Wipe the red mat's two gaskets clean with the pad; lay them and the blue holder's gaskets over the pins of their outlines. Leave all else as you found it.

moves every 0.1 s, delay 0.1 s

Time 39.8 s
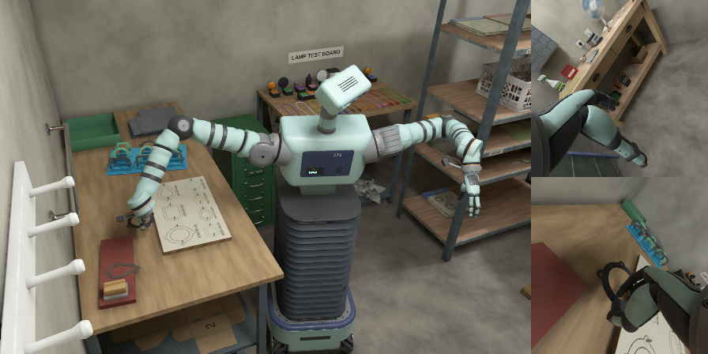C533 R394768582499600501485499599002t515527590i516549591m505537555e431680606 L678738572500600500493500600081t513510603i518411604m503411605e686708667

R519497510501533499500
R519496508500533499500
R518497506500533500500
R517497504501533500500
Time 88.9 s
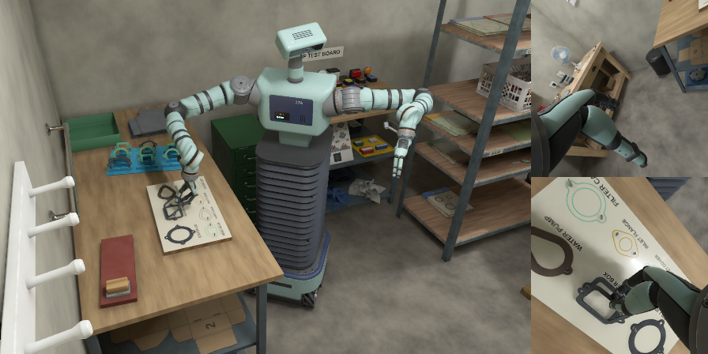C533 R420768616430567474565574518000t512535604i518544606m503546605e411705687 L626726615500600500529500596081t513510603i518411604m503411605e668693701

R502512502
R502510502
R501508501
R500505501
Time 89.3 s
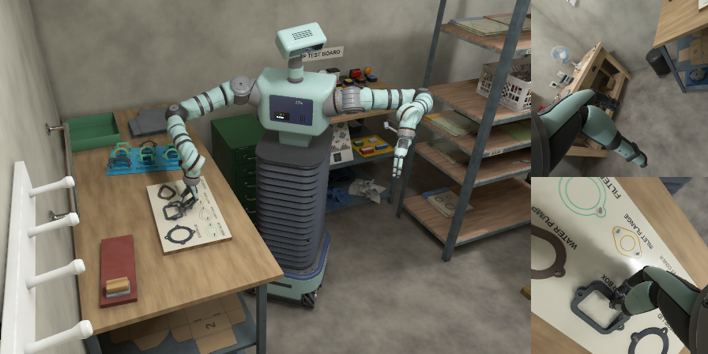C533 R421772617431567473565574518000t512535604i518544606m503546605e411707687 L626726615500600500529500596081t513510603i518411604m503411605e668693701

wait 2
Rt500498500i500503501m500503500
Rt501497499m500504500
Ri500503501
Rt502498499i500503501m500504500
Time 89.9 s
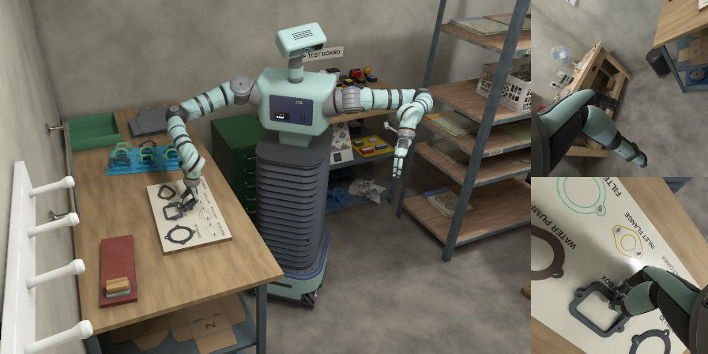C533 R421773617431567473565574517001t512533604i518547607m503546604e412708687 L626726615500600500529500596081t513510603i518411604m503411605e668693701

Rt501495499i500503500m500505501
Rt501492500m500506502
Rt499494501
Rt498498502
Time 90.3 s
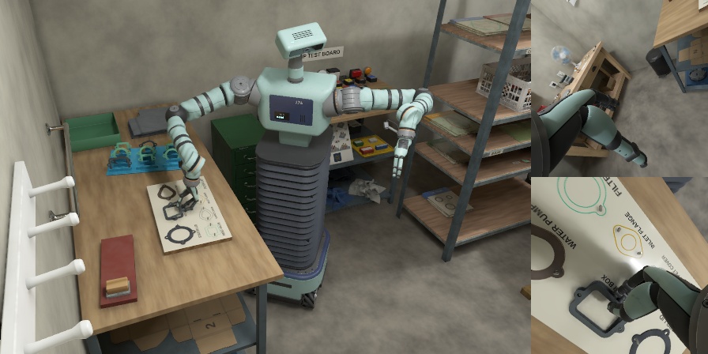C533 R421773617431567473565574517007t513527603i517547607m504547604e412708687 L626726615500600500529500596081t513510603i518411604m503411605e668693701

Rt498501501
Rm500505502
Rm499504502
hold
R500500501t501501500i500504500m500504501
R503498502t501500500i500507499m500506501
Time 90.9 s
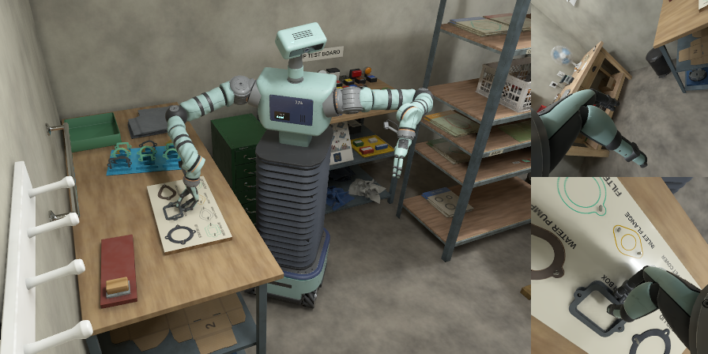C533 R421773617431567473565574517007t511527604i517547607m503547604e412708687 L626726615500600500529500596081t513510603i518411604m503411605e668693701

R507495504
R511488506m500507502
R510481507501499500500i500501499
R493473510503496499500m500500501
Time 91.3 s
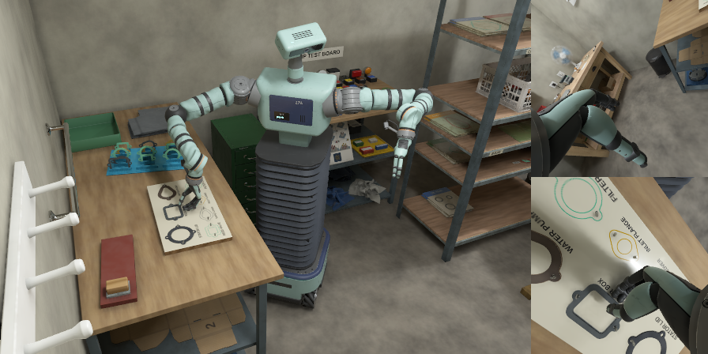C533 R424770618431567473565574518013t512527604i517553606m503553606e411706687 L626726615500600500529500596081t513510603i518411604m503411605e668693701

R473470513505492497500m500498500
R461476515508489496500
R457484515510487495500
R458489516510486495500m500499499
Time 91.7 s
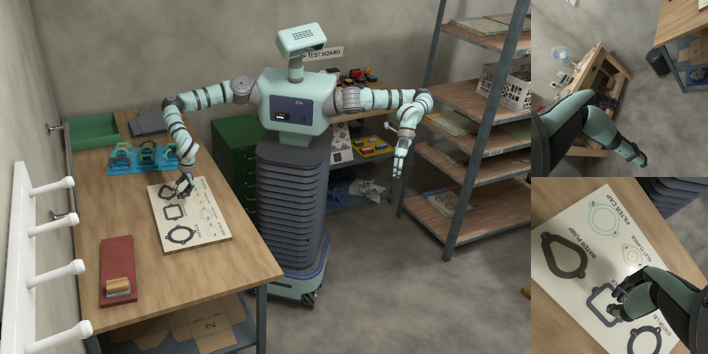C533 R415760623437572471565570530012t512527604i517551605m503552606e407698693 L626726615500600500529500596081t513510603i518411604m503411605e668693701

R459492517510486496500
R461492518510486496500
R462493520510486495500
R462493521510486495500
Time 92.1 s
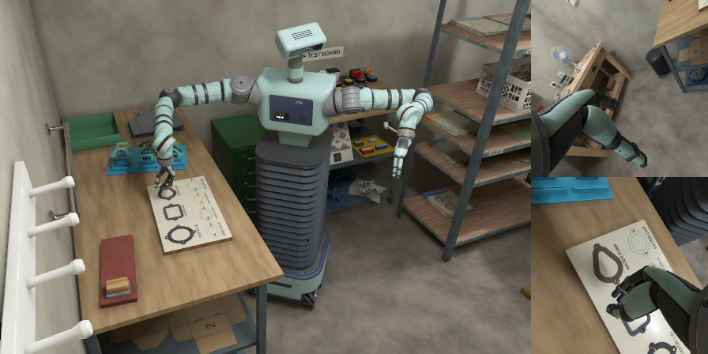C533 R395756632451582470560557556012t512527604i517551605m503551605e404692700 L626726615500600500529500596081t513510603i518411604m503411605e668693701

R464494522510486496500
R465494523510486496500
R467494524510486495500
R468494525510486495500
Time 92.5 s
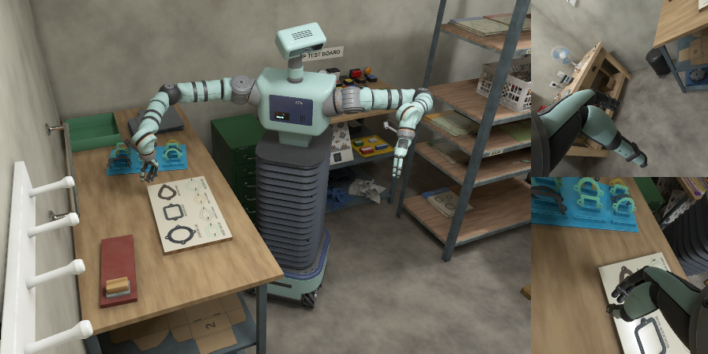C533 R380755642464590474550542576012t512527604i517551605m503551605e404688701 L626726615500600500529500596081t513510603i518411604m503411605e668693701

R468495527510486496500
R469496528510486496500
R471496529510486496500
R472496530510485496500
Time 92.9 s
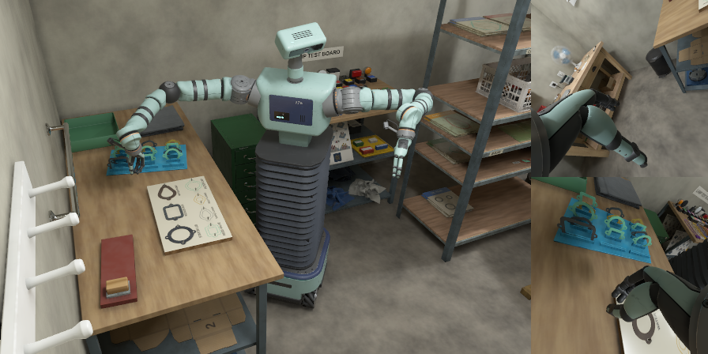C533 R367753654476595482535526590012t512527604i517551605m503551605e404687701 L626726615500600500529500596081t513510603i518411604m503411605e668693701

R473496531510485495500
R474497532510486495500
R475497533510486496500
R477498535510486496500
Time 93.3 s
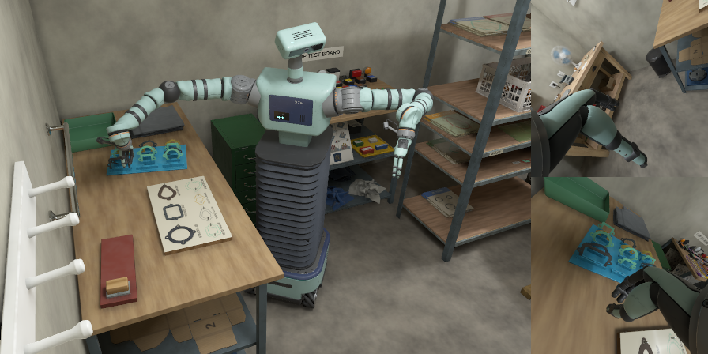C533 R355753668487599492516510598012t512527604i517551605m503551605e404687702 L626726615500600500529500596081t513510603i518411604m503411605e668693701

R478499536510486496500
R479500537509486496500
R481502536509487496500
R483507532508489496500
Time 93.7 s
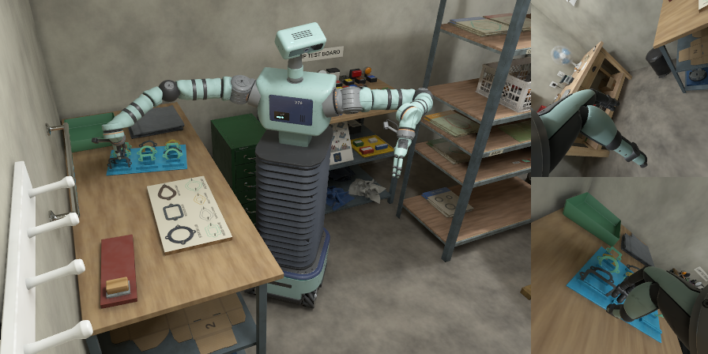C533 R346753685495600504495495600012t512527604i517551605m503551605e403687706 L626726615500600500529500596081t513510603i518411604m503411605e668693701

R485510528506491497500
R490513519504495499500
R494513510502498500500
R498508504
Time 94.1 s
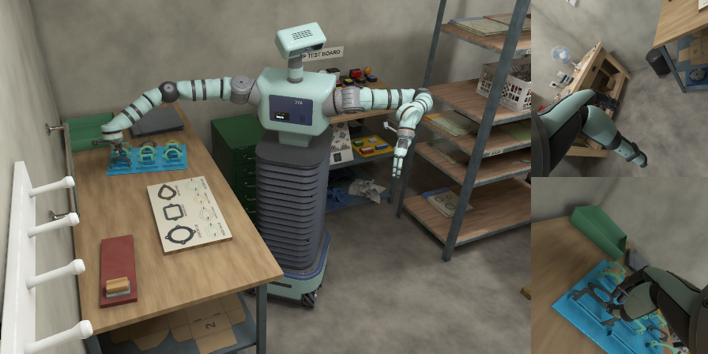C533 R341757695498599512484488598012t512527604i517551605m503551605e402691707 L626726615500600500529500596081t513510603i518411604m503411605e668693701

hold
hold
hold
hold
hold
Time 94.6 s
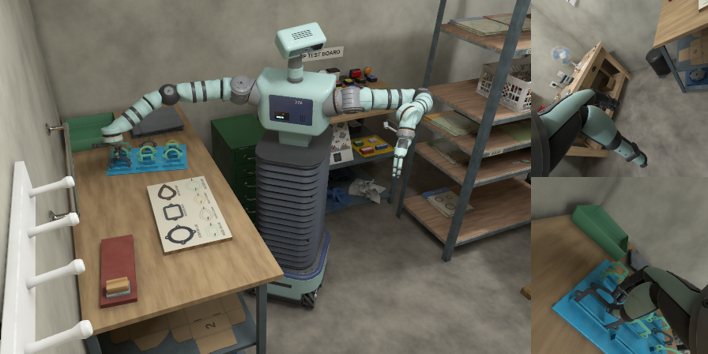C533 R340760696498599512483488598012t512527604i517551605m503551605e403692707 L626726615500600500529500596081t513510603i518411604m503411605e668693701

R501498500
R502498500
hold
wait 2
R500505501t500504500i500495500m500496500
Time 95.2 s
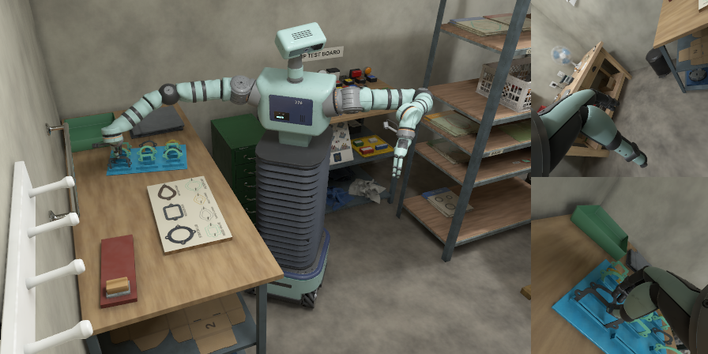C533 R340760696498599512483488598012t512527604i517551605m503551605e402692707 L626726615500600500529500596081t513510603i518411604m503411605e668693701

R500511501
R500507501t500504500i500495500m500495500
R500501501t500504500i500494500m500495500
R501499501499500500500t500504500i500495500m500495500
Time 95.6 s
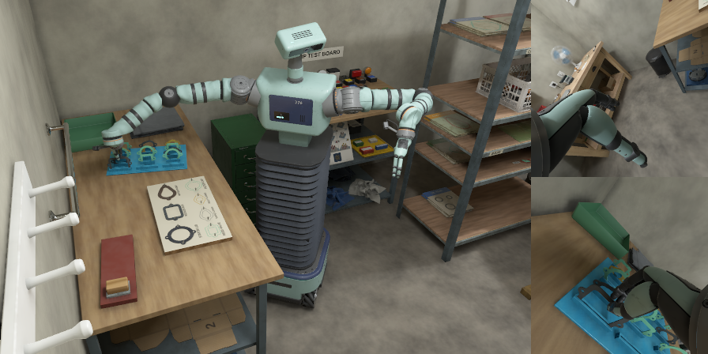C533 R340763696498599512483487598004t512530604i517547605m503548605e403695706 L626726615500600500529500596081t513510603i518411604m503411605e668693701

R501498501t500504500m500495500
Rt500501500m500499500
Rt501506498i500495498m500499499
R500494500t501511496i499492497m500498498
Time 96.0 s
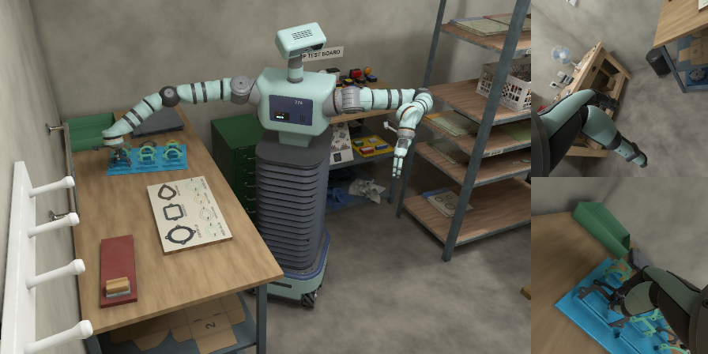C533 R340763696498599512483488598000t512532605i517543606m503544606e403695706 L626726615500600500529500596081t513510603i518411604m503411605e668693701

R500488501t502514494i499491496m500496497
R501482501
R501476501i500490496m501496498
R501469501
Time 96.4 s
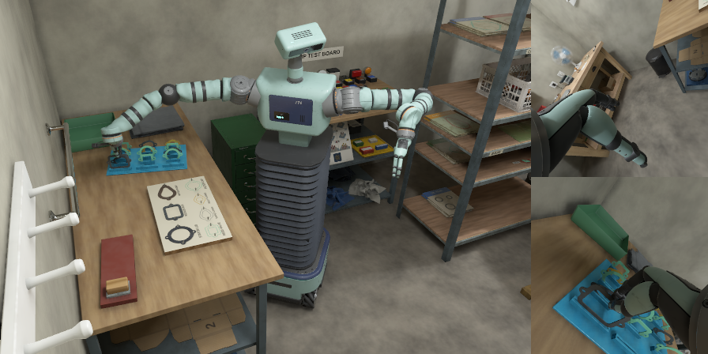C533 R340758696498599512483488598000t513534604i517543605m503543604e402690708 L626726615500600500529500596081t513510603i518411604m503411605e668693701

R501465502
R501476502
hold
hold
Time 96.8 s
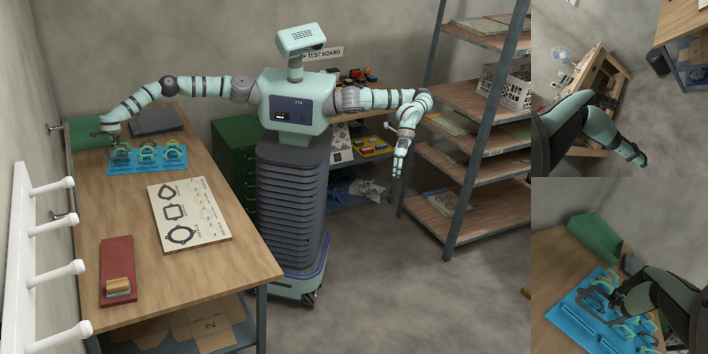C533 R340747696498599511483488598000t513533604i519542605m504544605e402684710 L626726615500600500529500596081t513510603i518411604m503411605e668693701

hold
hold
R510499492498504501500
R521500483495508503500
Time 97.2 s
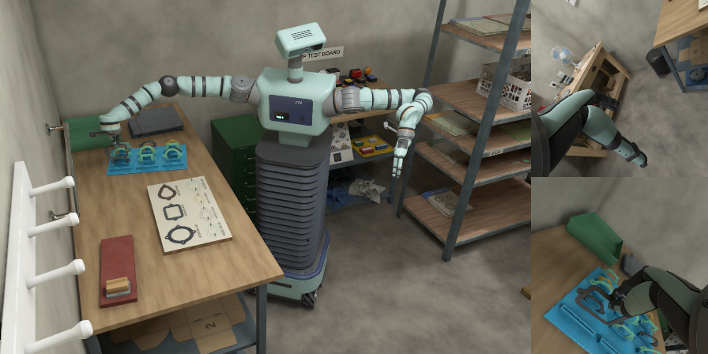C533 R341747695498599511484489598000t513533604i519542605m504544605e402684710 L625726615500600500529500596081t513510603i518411604m503411605e668693701

R527501478492511504500
R529502475490513504500
R530502474490515504500
R531503474490515505500
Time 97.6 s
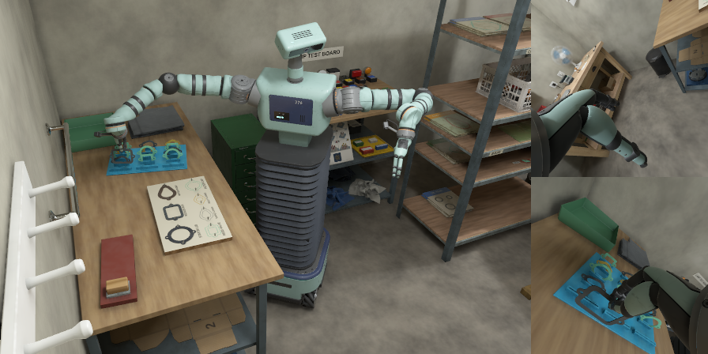C533 R352748684492600500502500600000t513533604i519542605m504544605e403681712 L626726615500600500529500596081t513510603i518411604m503411605e668693701

R531503475490515505500
R531502474489515504500
R531502474489515504500
R531503474489515504500
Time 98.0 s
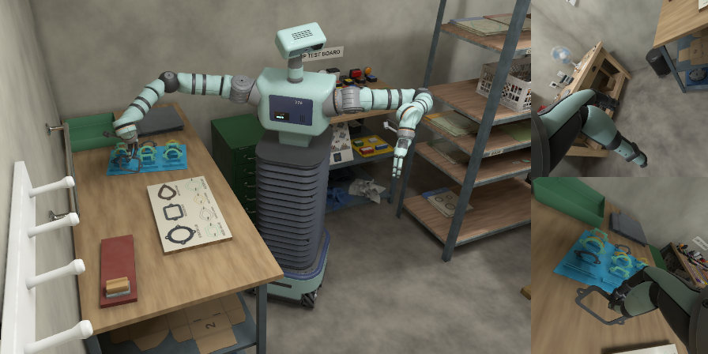C533 R363750673484598489521514597000t513533604i519542605m504544605e402681713 L626726615500600500529500596081t513510603i518411604m503411605e668693701

R531503474489515504500
R531503474490515504500
R531503474490515504500
R531503473489514504500
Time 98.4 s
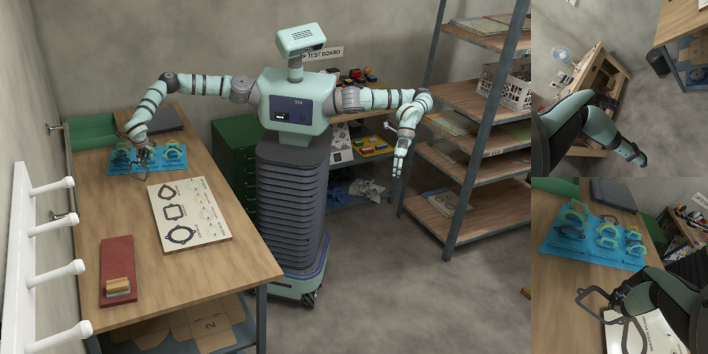C533 R376751661473594480540530586000t513533604i519542605m504544605e402682713 L626726615500600500529500596081t513510603i518411604m503411605e668693701

R531503473489514505500
R531503474490515505500
R531503474490515504500t503514495m500495498
R530503473489514504500
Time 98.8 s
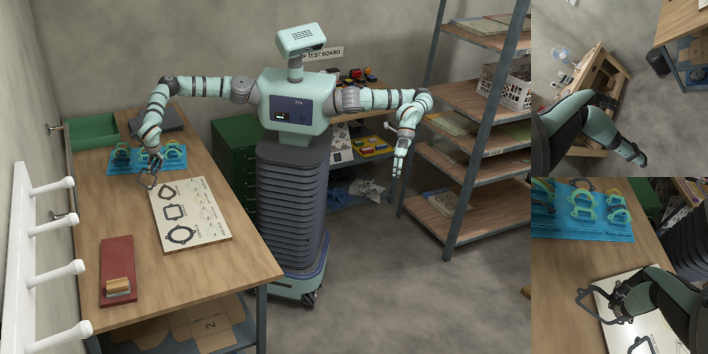C533 R391753646458587473556548568000t513533604i519542605m504544605e403685709 L626726615500600500529500596081t513510603i518411604m503411605e668693701

R530503473489514504500
R530503474490515505500
R530503474490515505500
R531503473489514504500
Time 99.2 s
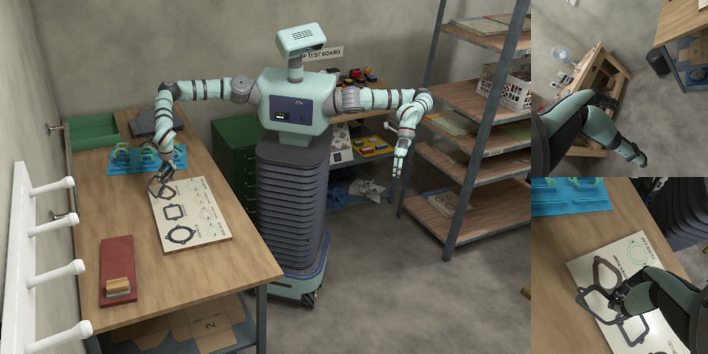C533 R403755634445579471564562546000t514533604i519542605m504544605e404690701 L626726615500600500529500596081t513510603i518411604m503411605e668693701

R530504474490514504500
R528505475490514504500
R525509478491512504500
R521514483493509503500
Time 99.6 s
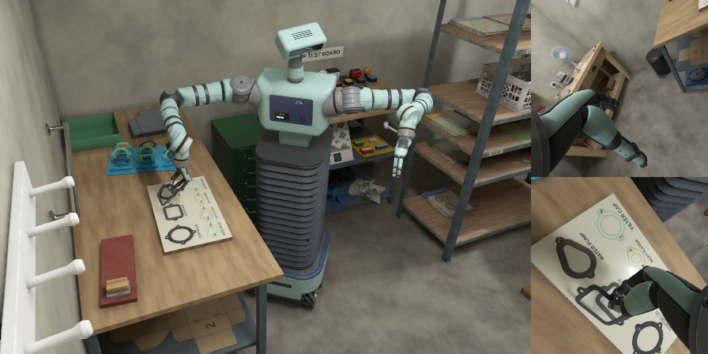C533 R415758621434570473567571522000t514533604i519542605m504544605e408696691 L626726615500600500529500596081t513510603i518411604m503411605e668693701

R513516489496505502500
R506515495498502501500
R502509499499501500500
hold
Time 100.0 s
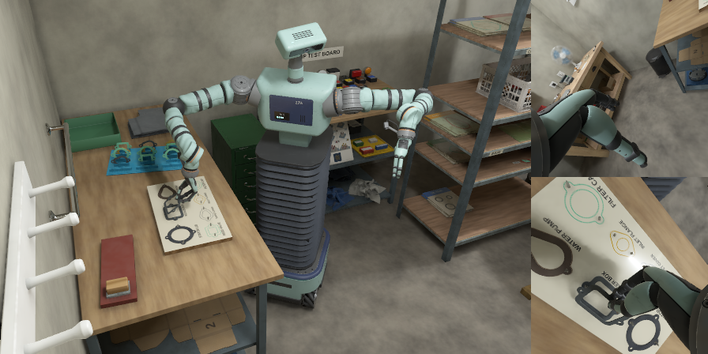C533 R420764617430567474566574513000t514533604i519542605m504544605e410701687 L626726615500600500529500596081t513510603i518411604m503411605e668693701

hold
hold
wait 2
R499499502
hold
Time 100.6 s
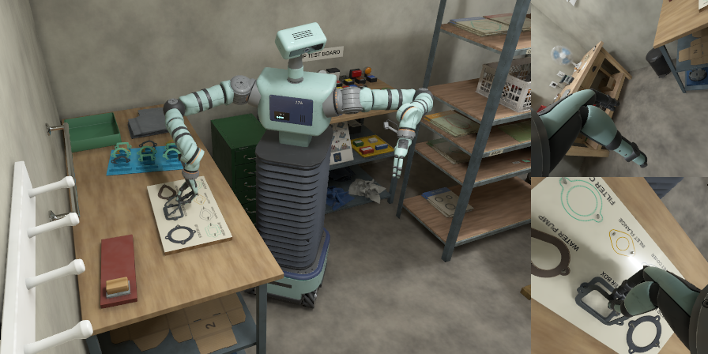C533 R420765617430567474566574513000t514533604i519542605m504544605e410701687 L626726615500600500529500596081t513510603i518411604m503411605e668693701

R499498501
hold
hold
R501505500502497501500
R502512500504494501500
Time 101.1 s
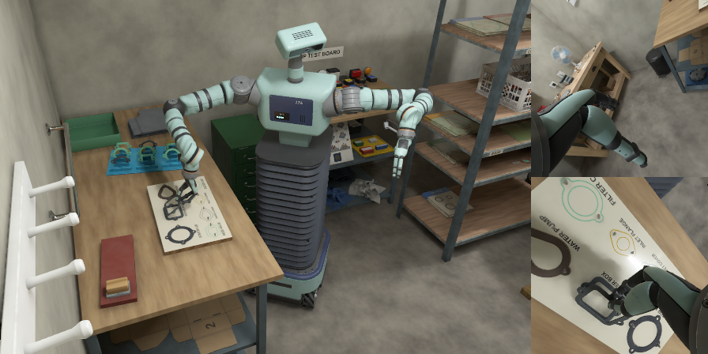C533 R420766617430567474565574515000t514533604i519542605m504544605e410701687 L626726615500600500529500596081t513510603i518411604m503411605e668693701

R502513501
R502512502501498500500
R502511502
R501509501
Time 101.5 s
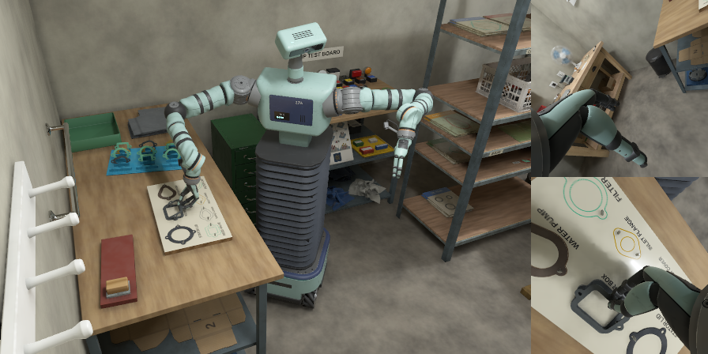C533 R421772617431567473564574520000t514533604i519542606m504544605e411704686 L626726615500600500529500596081t513510603i518411604m503411605e668693701

R500505501i497489496m500494497
hold
hold
R500499501
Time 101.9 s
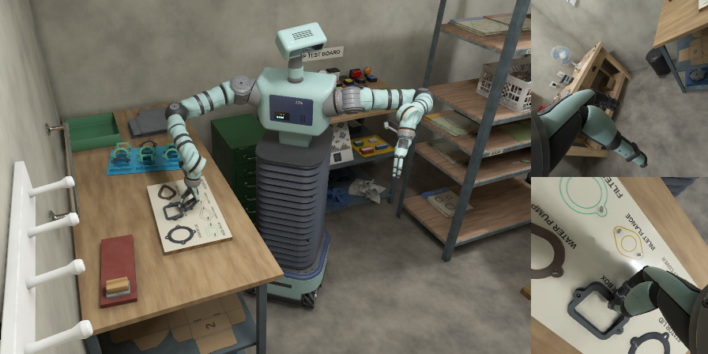C533 R421773617431567473564574520000t513533604i517543606m504544605e412705685 L626726615500600500529500596081t513510603i518411604m503411605e668693701

Rt500499499i501503501m500504500
Rt501498499
Rt502498499
Rt502497499i501503501m500504500
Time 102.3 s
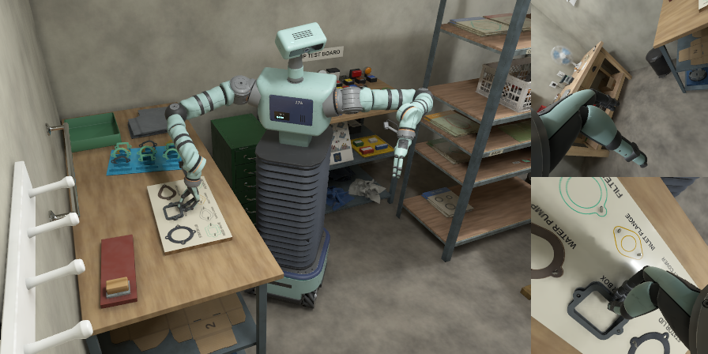C533 R422773617431567472564574520002t514531604i518545606m504545605e412705685 L626726615500600500529500596081t513510603i518411604m503411605e668693701

Rt502496499i500503501m500505501
Rt500493500m500506502
Rt498495501i499503501
Rt498498501m500504502
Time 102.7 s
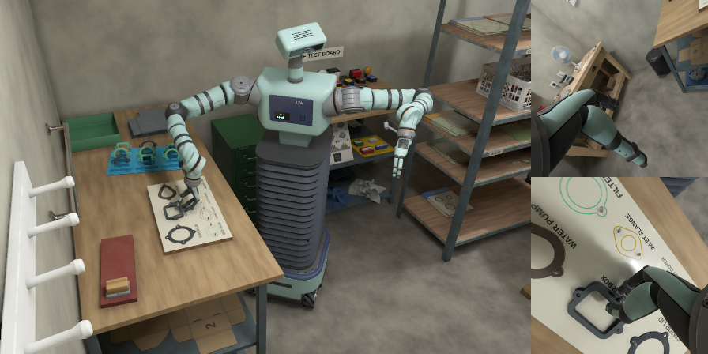C533 R422773617431567472564574520007t515526603i518546607m504546604e412705686 L626726615500600500529500596081t513510603i518411604m503411605e668693701

Ri499503501m500503502
Rm500502502
hold
Ri501503500
Ri502503501
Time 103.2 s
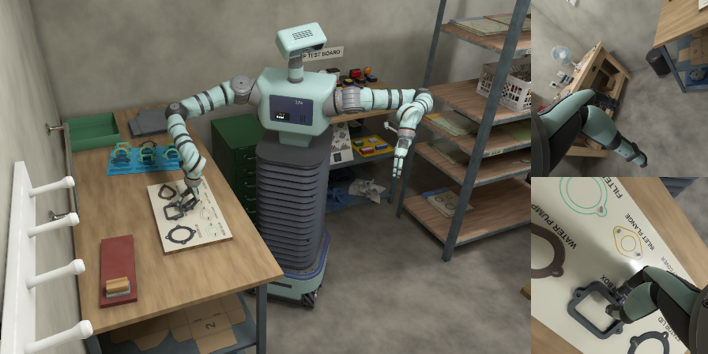C533 R422773617431567472564574520008t513525604i517546606m504547606e412705686 L626726615500600500529500596081t513510603i518411604m503411605e668693701

Ri501503500m500501500
R502498502i500501500m500501500
R506495504t500499500
R511488506t500498500i499501500m500502500
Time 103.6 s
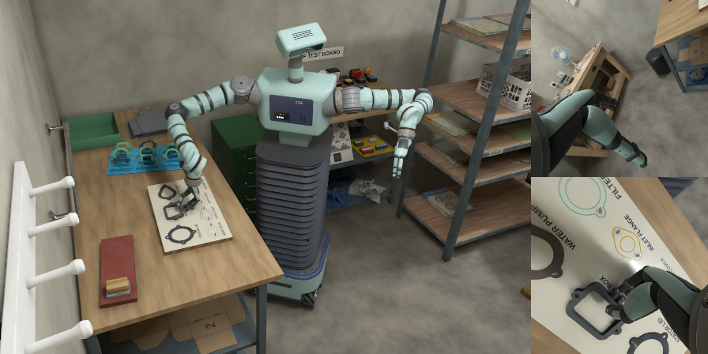C533 R423772617431567473564574520009t513525604i517547606m504547606e412705686 L626726615500600500529500596081t513510603i518411604m503411605e668693701

R512480508i499504500m500505500
R503474518503496499500t500500501i500506499
R493473528506492497500t500502500
R488480533508489496500t500503500i501503499
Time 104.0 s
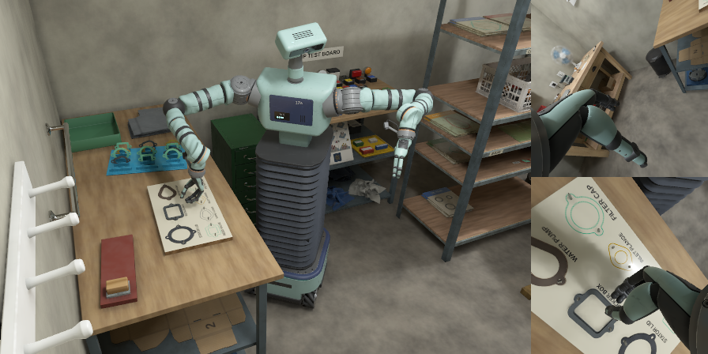C533 R425764623433569471564572525014t513524604i517550606m504551606e410700688 L626726615500600500529500596081t513510603i518411604m503411605e668693701

R487487535509487495500t500503500i501501500
R487492535510487495500
R487494535511486495500
R486495535511486495500i500499500
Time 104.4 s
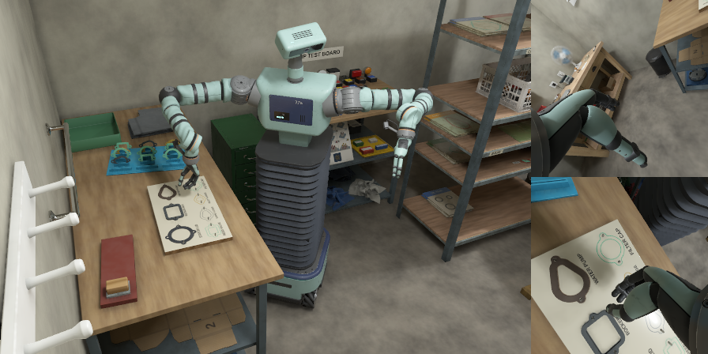C533 R420759639446578469561562549012t513527604i518552606m504552606e404691703 L626726615500600500529500596081t513510603i518411604m503411605e668693701

R486496536511487495500
R487496536510487495500
R487495535510486495500
R487495535511486495500
